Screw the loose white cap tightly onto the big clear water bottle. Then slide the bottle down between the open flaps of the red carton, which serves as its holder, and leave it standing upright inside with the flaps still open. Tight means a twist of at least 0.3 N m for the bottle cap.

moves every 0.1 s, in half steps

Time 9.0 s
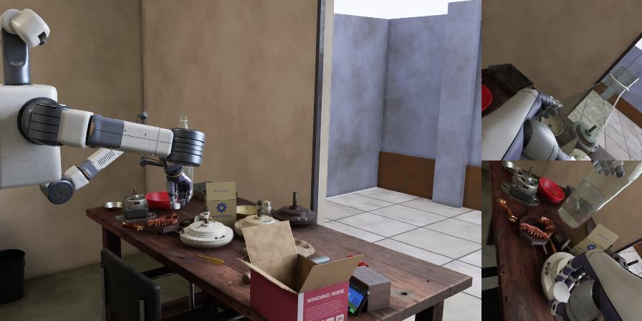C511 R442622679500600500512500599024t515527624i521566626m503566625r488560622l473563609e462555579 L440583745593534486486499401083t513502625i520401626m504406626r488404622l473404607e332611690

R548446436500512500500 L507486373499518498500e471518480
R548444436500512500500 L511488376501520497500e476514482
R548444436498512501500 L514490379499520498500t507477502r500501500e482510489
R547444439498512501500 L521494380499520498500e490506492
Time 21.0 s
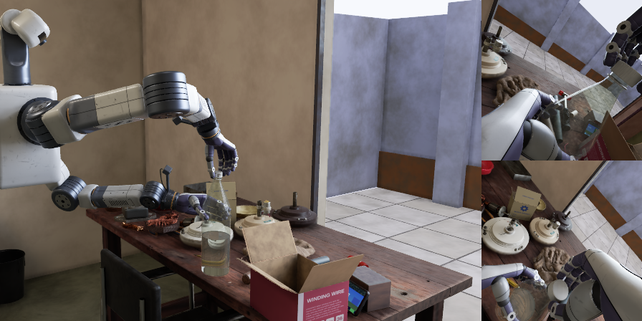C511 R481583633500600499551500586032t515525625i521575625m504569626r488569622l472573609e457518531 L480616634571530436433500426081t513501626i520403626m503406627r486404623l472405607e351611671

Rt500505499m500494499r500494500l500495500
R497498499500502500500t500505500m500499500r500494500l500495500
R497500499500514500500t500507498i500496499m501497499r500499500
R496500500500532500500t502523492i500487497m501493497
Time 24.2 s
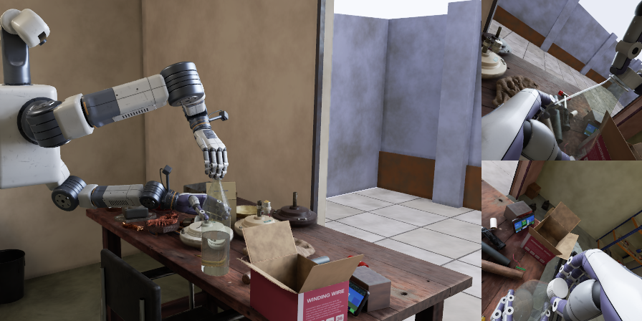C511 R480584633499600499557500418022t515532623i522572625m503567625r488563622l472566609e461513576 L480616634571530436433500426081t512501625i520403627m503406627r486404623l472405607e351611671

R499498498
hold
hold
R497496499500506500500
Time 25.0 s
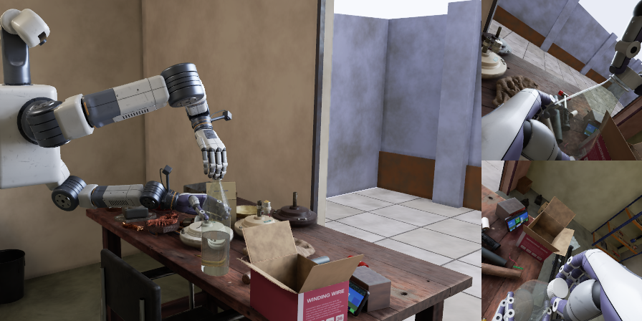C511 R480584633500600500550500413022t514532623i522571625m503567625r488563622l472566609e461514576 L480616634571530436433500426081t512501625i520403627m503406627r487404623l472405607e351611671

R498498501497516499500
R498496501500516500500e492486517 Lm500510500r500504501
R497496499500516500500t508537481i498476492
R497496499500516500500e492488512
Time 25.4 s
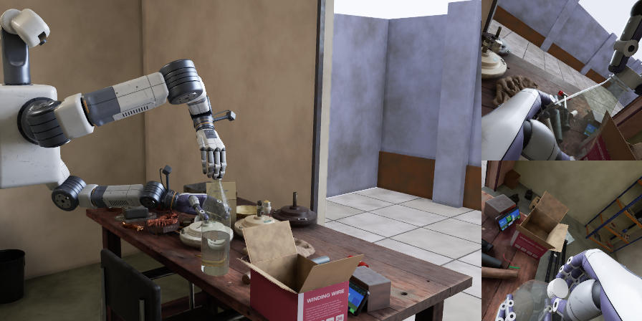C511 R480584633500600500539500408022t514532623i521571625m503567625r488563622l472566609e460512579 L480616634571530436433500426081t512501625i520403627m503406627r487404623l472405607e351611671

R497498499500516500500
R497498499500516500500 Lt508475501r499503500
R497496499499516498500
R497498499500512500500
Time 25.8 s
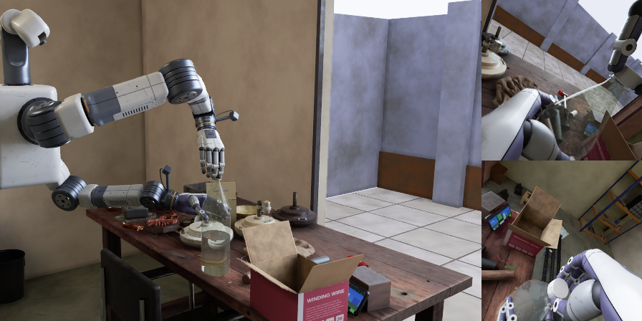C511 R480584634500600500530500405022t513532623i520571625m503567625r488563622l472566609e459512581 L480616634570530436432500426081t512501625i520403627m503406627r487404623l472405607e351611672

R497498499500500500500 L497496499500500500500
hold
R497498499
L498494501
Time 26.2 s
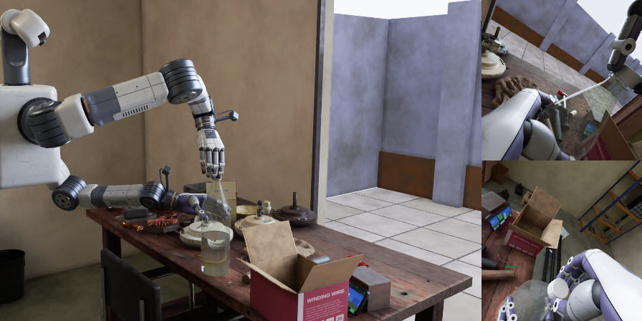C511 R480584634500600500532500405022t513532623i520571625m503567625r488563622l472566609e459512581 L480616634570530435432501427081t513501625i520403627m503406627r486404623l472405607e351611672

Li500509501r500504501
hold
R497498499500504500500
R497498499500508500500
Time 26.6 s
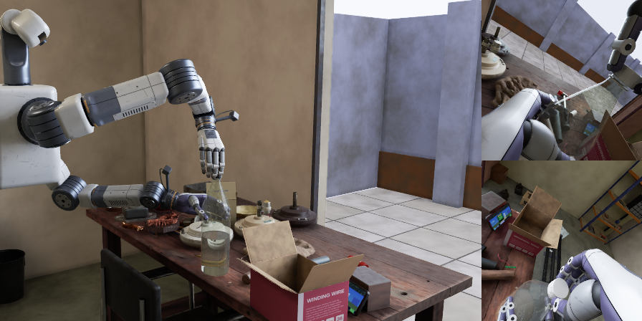C511 R480584634500600500531500405022t513532623i520571625m503567625r488563622l472566609e459512581 L480616634570530435432501427080t513501625i520405627m503406627r486404623l472405607e351611672

R497498499500512500500
R497498499500514500500
R497498499500514500500t511538481
R497498499500514500500
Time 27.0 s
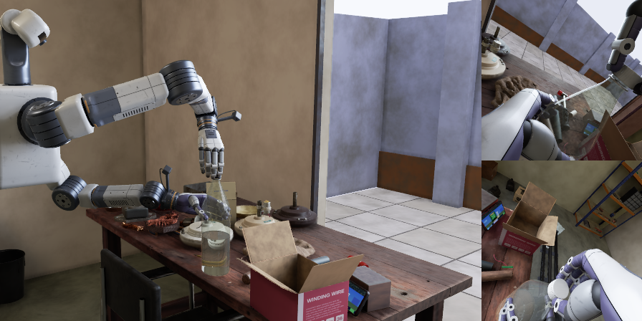C511 R480584634500600500523500403022t512532623i521571625m503567625r488563622l472566609e459513582 L480616634570530435432501427080t512501625i520405627m503406627r486404623l472405607e351611672

R497498499499512498500
hold
R497498499500506500500
R497498499500500500500 L498496501500500500500t509475501r500503500
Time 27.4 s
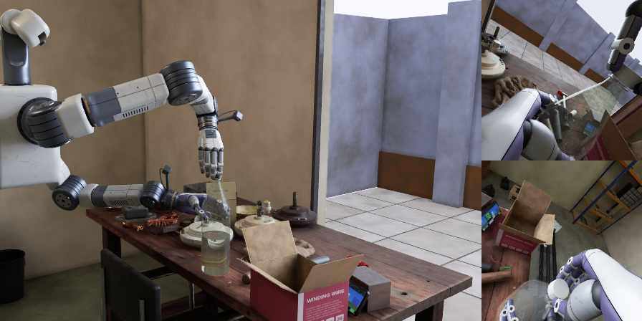C511 R480584634500600500519500402022t511532623i521571625m503568626r488563622l472566609e459513582 L480616634570530435432501427080t512501625i520405627m503406627r486404623l472405607e351611672

Rt514538481m502483493
hold
hold
L497494499
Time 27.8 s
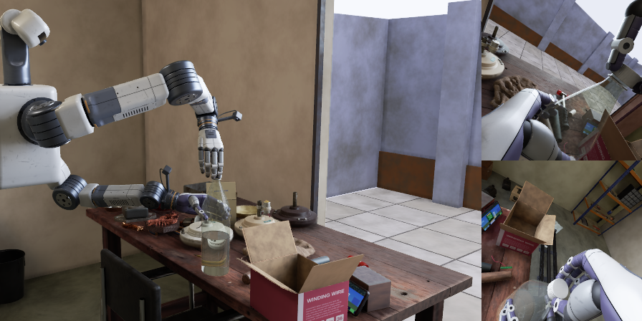C511 R480584634500600500521500402023t513531623i521571625m504568626r488563622l472566609e459513582 L480616634569530434431501428080t513501625i520405626m503406627r486404623l472405607e351611673

Rt511532486i499481494m500486495
Rt504513496i499493498m500494498
R497498499500504500500t500499500i500501500m500501500r500501500l500501500
R497500499500508500500t500497500i500503500m500503500r500503500l500503500
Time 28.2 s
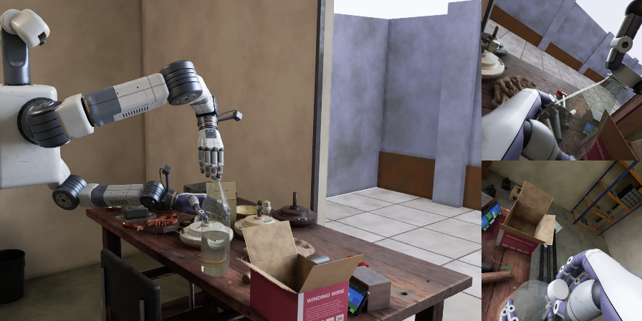C511 R480584634500600500520500402026t511529624i521571625m504569626r488564622l472566609e459513582 L480616634569530435431501427080t513501625i520405626m502406627r486404623l472405607e351611673

R497500499500514500500t501496500i500505500m500505500r500506500l500506500
R498500501500520500500t502482500i499517500m500514499r500514500l499517500
R498498501500522500500t503475499i500518500m500515499r500519500l499520500
R497490499500516500500t503480500i500511500l501515499 Lt505474500i501510501m501512499r501504501l500501500
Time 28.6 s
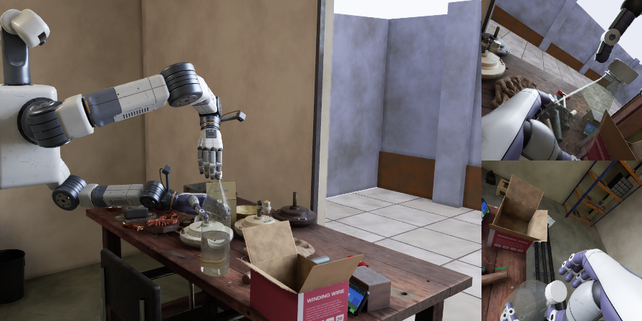C511 R480584634500600500507500400060t514510624i521588625m504583625r487580622l471585610e459514583 L480616634570530435432501427080t516500626i519404626m502406627r486405623l472405607e351611672

R499476498t501492500i500499500m500505500r500510499l501507499
R500450496500500500500t500501500i500496500e488462497
R502430490500494500500t500503500e482444491 Lt503475500r501503500
R508428474499482498500
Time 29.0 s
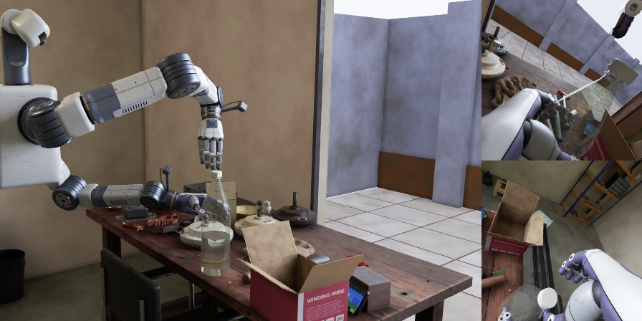C511 R480576633500600500507500400063t515508624i521586625m504585625r487586621l472588609e457508583 L480616634570530435432501427079t515500625i519405626m502406627r486405623l472406607e351611672

R514442458500470500500
R520458444500462500500 L498488501500498500500
R524466443500458500500 L498480501500494500500e503500503
R524470443500458500500 L497458503500488500500e508494507
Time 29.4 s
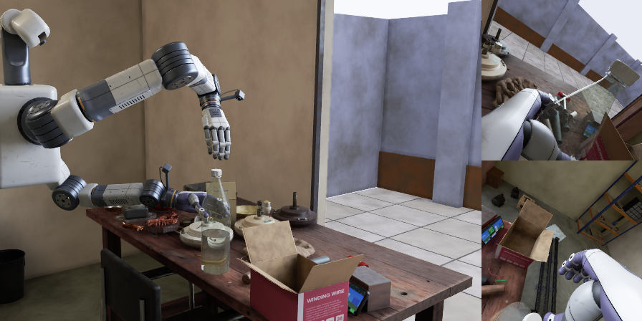C511 R485566622500600500534500406062t515508624i521585625m504585625r487587621l472588609e457502570 L480614634571530437433501425079t514500625i519405626m502406627r487405623l472406607e351611672

R520470444500458500500 L496442506500482500500t503474500m502512499e514488516
R520470444500460500500 L496416511500476500500e526476523
R522472443499460498500 L496402511500470500500e540466530
R524472443499460498500 L498388510500466500500e555452532
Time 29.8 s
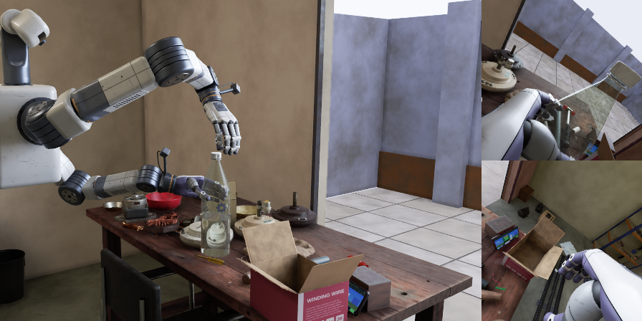C511 R489560612500600500558500419062t515508624i521585625m504585625r487587621l472588609e456500555 L480599637581530450447500415079t512500625i519405626m503406627r487404623l472406607e355607676

R522472443500460500500 L498384510500464500500e567438531
R522470443500460500500 L497380512502464499500e574424527
R522470443500458500500 L497380512502464499500e580412525
R522472443500458500500 L497384512500464500500e582400519
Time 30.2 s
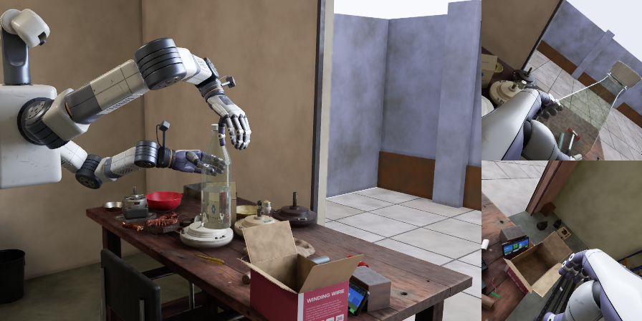C511 R494555601500600500578500438062t515508624i521585625m504585625r487587621l472588609e453501538 L480577640591530471469501405079t512500625i519405626m503406627r487404623l472406607e369594681

R521472442500460500500 L499388512500466500500e579392514
R521472442499460498500 L500404509500470500500e566394509
R522470443499460498500 L500420509502474499500e553404504
R522470443500458500500 L499442507502482499500e535426504
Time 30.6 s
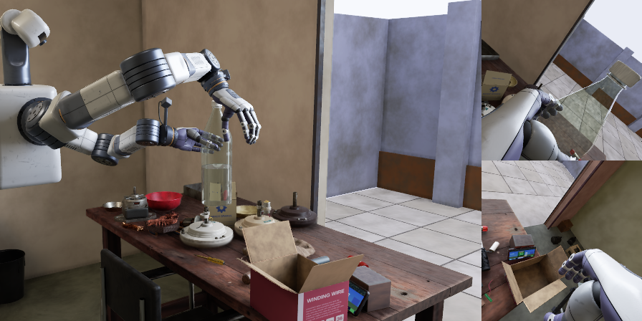C511 R499549590500600500592500461062t515508624i521585625m504585625r487587621l472588609e449507522 L480560642595529489488501401079t513500625i519405626m503406627r487404623l472406607e382574683

R520470444500460500500 L496462506500488500500e521452502
R520472444500460500500e478556438 L497480503e510474502
R521472446500460500500e483560448
R518478454500468500500e484546461
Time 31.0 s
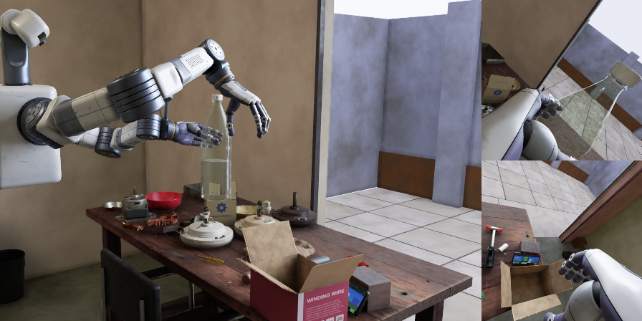C511 R503544579500600500599500488062t515508624i521585625m504585625r487587621l472588609e445517510 L480557643595529492491500400079t512500625i520405626m503406627r487404623l472406607e385568683

R512484468499478498500 Lt505474500i501509501r499504501
R504492485499488498500
hold
R497498499
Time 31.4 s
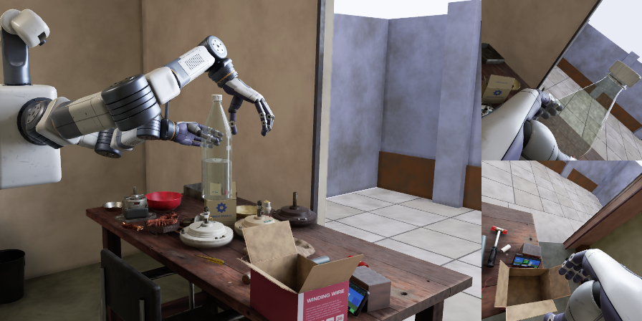C511 R505543576500600500600500495062t515508624i521585625m504585625r487587621l472588609e443521507 L480557643595529492491500400079t513500625i520406626m503406627r486404623l472406607e385568683

Lr500502500
hold
B500498500
Lt505474501r500504500 B500492500
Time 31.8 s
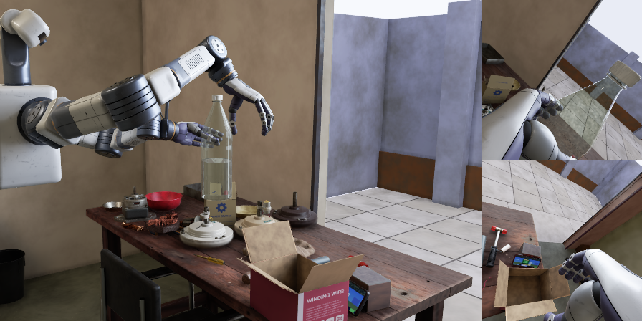C511 R505543576500600500600500495062t515508624i521585625m504585625r487587621l472588609e443521507 L480557643595529492491500400079t513500625i520406626m503406627r486404623l472406607e385568683

B500482500
B500470500
B500459500
B500450500
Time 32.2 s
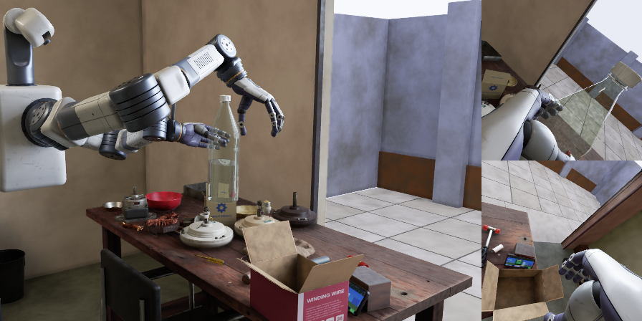C511 R513542566501600499600499495062t515508624i521585625m504585625r487587621l472588609e450521498 L488557633595529492491500400079t513500625i520406626m503406627r486404623l472406607e391568675

B500443500
B500438500
B500434500
B500430500
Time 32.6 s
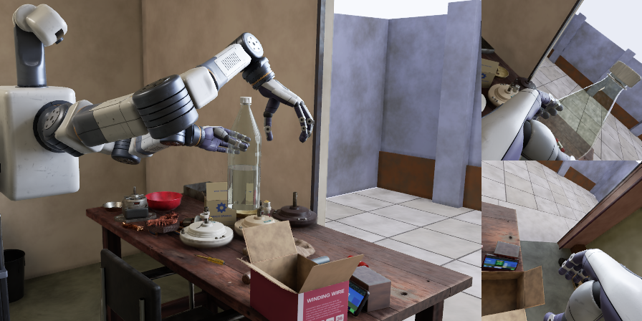C511 R527543548500600500600500495062t515508624i521585625m504585625r487587621l472588609e465521478 L502557614595529492491500400079t513500625i520406626m503406627r486404623l472406607e407568655

B500428500
B501429500
B501431500
B500435500
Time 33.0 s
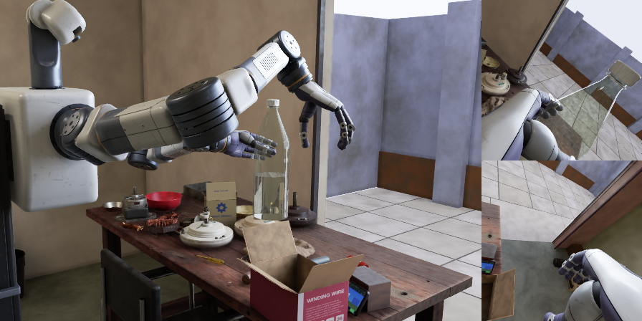C511 R548543522500600500600500495062t515508624i521585625m504585625r487587621l472588609e483521455 L523557588595529492491500400079t513500625i520406626m503406627r486404623l472406607e425568632

B499439500
B500447500
B501455499
B500465499
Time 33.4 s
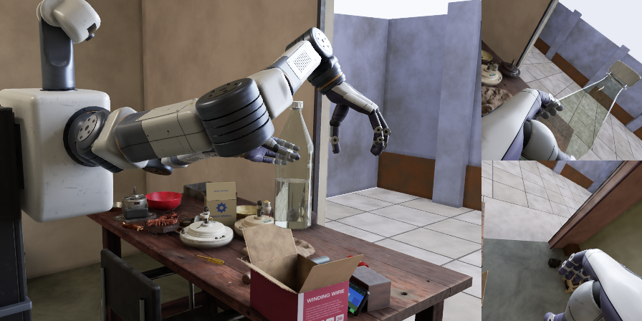C511 R560543504500600500600500495062t515508624i521585625m504585625r487587621l472588609e497521437 L536557571595529492491501400079t514500625i520406626m503406627r486405623l472406607e439568614

B500475500
B500485501
hold
hold
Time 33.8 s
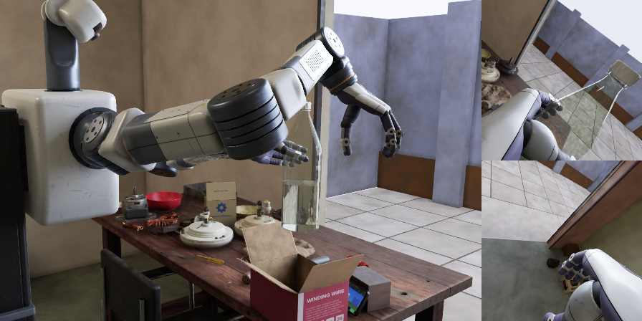C511 R564543500500600500600500495062t515508624i521585625m504585625r487587621l472588609e501521431 L539557567595529492491500400079t514500625i520406626m503406627r486405623l472406607e443568608

hold
Li502508501m500512499r501504501
hold
hold
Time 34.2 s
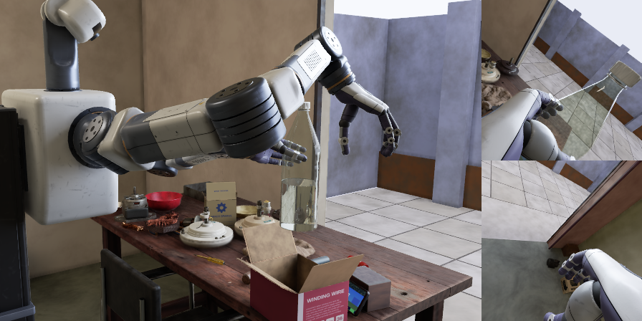C511 R563543501500600500600500495062t515508624i521585625m504585625r487587621l472588609e501521432 L538557568595529492491500400079t513500625i520406626m502406627r487404623l472406607e443568608

hold
hold
hold
hold
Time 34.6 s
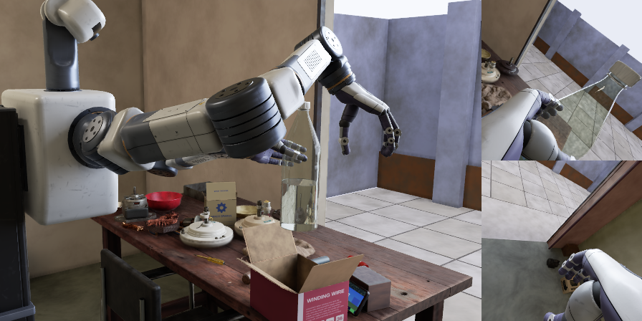C511 R563543501500600500600500495062t515508624i521585625m504585625r487587621l472588609e501521432 L538557568595529492491500400079t513500625i520406626m502406627r487405623l472406607e443568608

hold
L497504499e498498505
L497516499e498494510
L496538500e497488517
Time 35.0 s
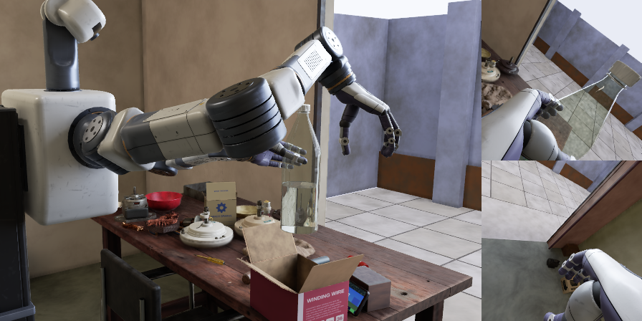C511 R563543501500600500600500495062t515508624i521585625m504585625r487587621l472588609e501521432 L538558568595529492491500400079t513500625i520406626m502406627r487405623l472406607e443568609

L496558500502502499500t503474500r500503500e494496516
L496584500e488520508
L496600500503502501500e482542499
L496612500e475564489
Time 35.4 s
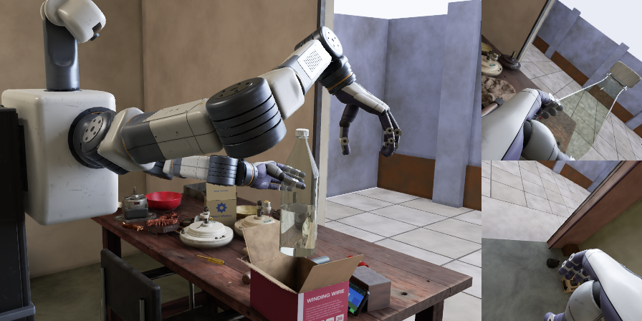C511 R563543501500600500600500495062t515508624i521585625m504585625r487587621l472588609e501521432 L538577568595529491490502401079t512500625i520406626m502406627r486404623l472406607e441571611

L497612499e468578479
L497618499e462584471
L497614499e460582466
L495604498
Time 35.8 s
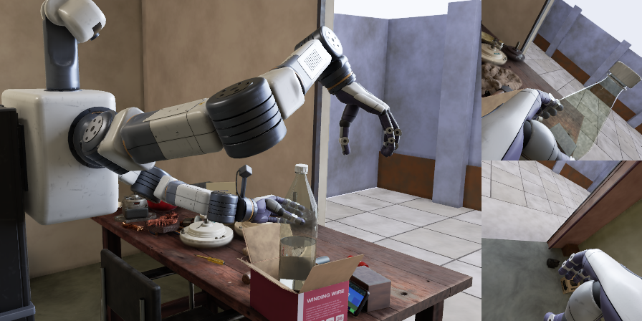C511 R563543501500600500600500495062t515508624i521585625m504585625r487587621l472588609e501521432 L538600568595529491490502401079t512500625i520406626m502406627r486404623l472406607e434586606

L495594498e470556468
L497570497t506475501m501512500r500504501e473544471
L497554499
L497532499
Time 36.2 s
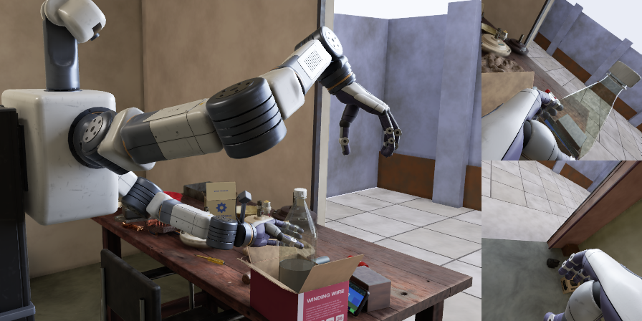C511 R563543501500600500600500495062t515508624i521585625m504585625r487587621l472588609e501521432 L538614568595529491490502401079t513500625i520406626m502406627r486404623l472406607e429596600

L496522500
L497514499
L497510499i501508501r501502500
L497504499
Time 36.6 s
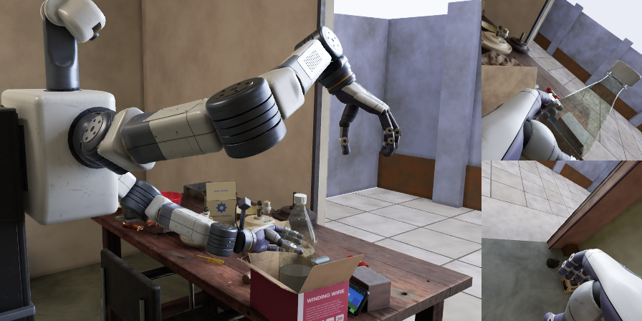C511 R563543501500600500600500495062t515508624i521585625m504585625r487587621l472588609e501521432 L538618568595529491490502401079t514500625i520405626m503406627r487404623l472406607e428597598

hold
Lt503474500i500510501m501513499r500504500l500501501
hold
hold
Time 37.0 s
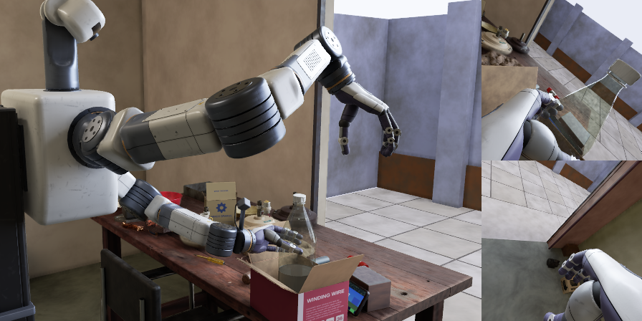C511 R563543501500600500600500495062t515508624i521585625m504585625r487587621l472588609e501521432 L538618568595529491490502401079t515500625i520406626m503406627r487405623l472406608e428597598

L500496500
hold
hold
L499498498
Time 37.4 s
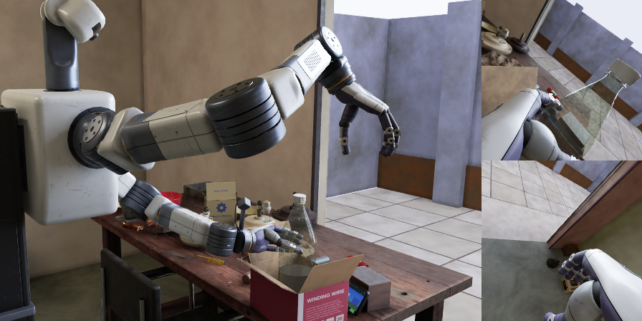C511 R563543501500600500600500495062t515508624i521585625m504585625r487587621l472588609e501521432 L538618568595530491490502401079t515500625i520406626m503406627r487405623l472407608e428597599

L497496499500500500500t501474500i501509501
hold
hold
hold
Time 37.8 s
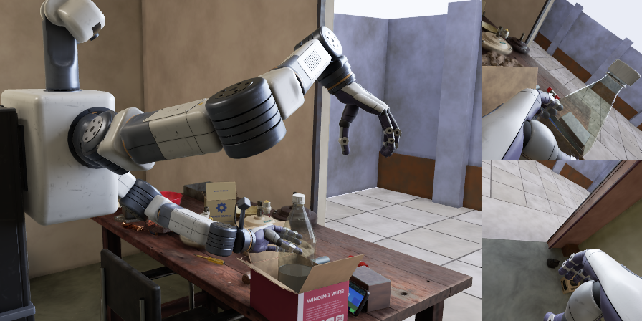C511 R563543501500600500600500495062t515508624i521585625m504585625r487587621l472588609e501521432 L538618568595530491490502401079t514500625i520406626m503406627r487405623l472407608e428597599

L500500500t501482501i501506501m501509500r500503500
Lt500495500i500502500m500503500r500501500
Lt500501500i500499500m500499500r500499500l500499500
Lt500503500i500497500m500496500r500496500l500497499
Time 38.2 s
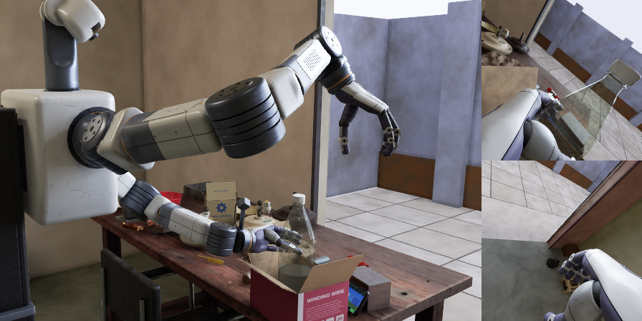C511 R563543501500600500600500495062t515508624i521585625m504585625r487587621l472588609e501521432 L538618568595529491490502401083t514503625i520404626m503405627r487404623l472407608e428597599

Lt500504500i500495500m500493500r500494500l500494497
Lt501513496i501486496m501484497r500485496l500485492
Lt501515494i501486495r501489497
Lt502513494i502487495m501491497r501492497l499489493
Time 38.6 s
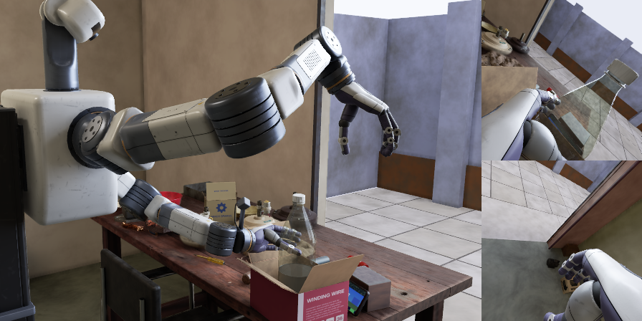C511 R563543501500600500600500495062t515508624i521585625m504585625r487587621l472588609e501521432 L538617568595529491490502401096t515516621i520390622m504390624r487390620l472394601e428597599

Lt500504498i501496498m500498498
Lt500499501i500502501
Lt501497502l499496498
Lt500498501
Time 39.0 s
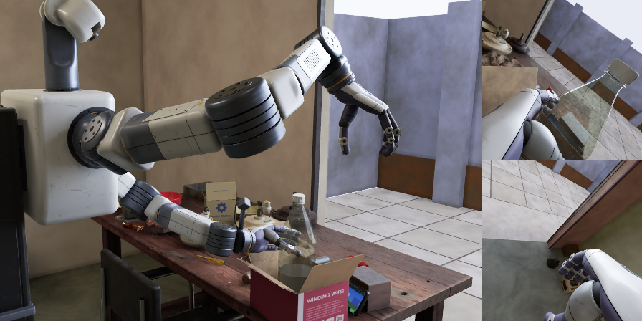C511 R563543501500600500600500495062t515508624i521585625m504585625r487587621l472588609e501521432 L538618568595530491490502401096t516517621i521389622m504389623r488389619l472392600e428597599

Lt500504497i500494496m500493496r500492495l500495496
L494494501t502512493i500488492m500488492r500491494l500492493
L485484500t500512493r500491494l500491493
L470462503t501508495r500493495l499492493
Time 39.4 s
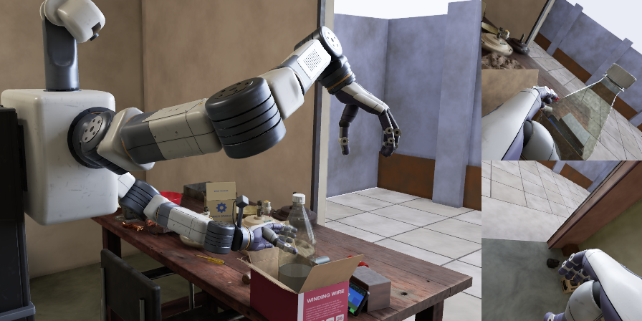C511 R563543501500600500600500495062t515508624i521585625m504585625r487587621l472588609e501521432 L536616568595530491490502401096t516527615i521379615m504378616r488380613l471383592e427597600

L458442504t498503497i500498498e485498538
L447420505l500499499e483494545
L440410504e477504535
L439400506e474510525
